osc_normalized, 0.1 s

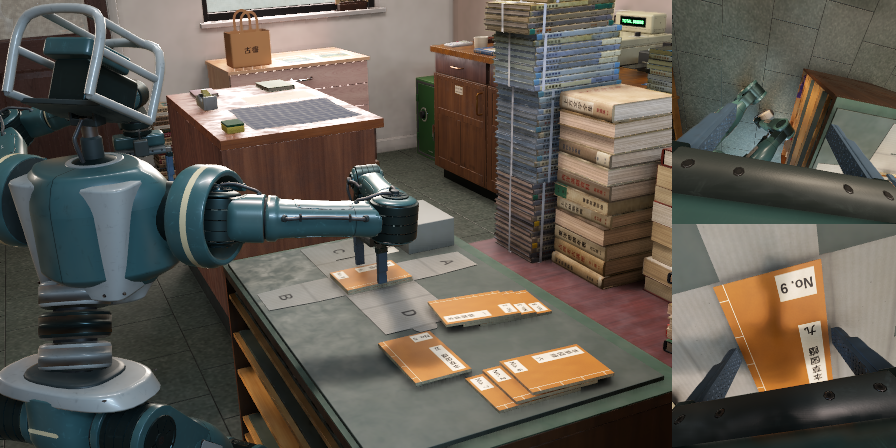R 449 -364 38, 0 0 -100, 73 69 0, 110. L 370 154 225, 0 0 -100, 67 -74 0, 110. Base. Camera -1055 -912 726, 87 36 -34, 37 -93 -5

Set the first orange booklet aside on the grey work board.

[-0.019, -0.038, 0.041, 0.000, -0.001, -0.127, -1.00, 0.000, 0.000, 0.000, 0.000, 0.000, 0.000, -1.00, 0.000, 0.000, 0.000]
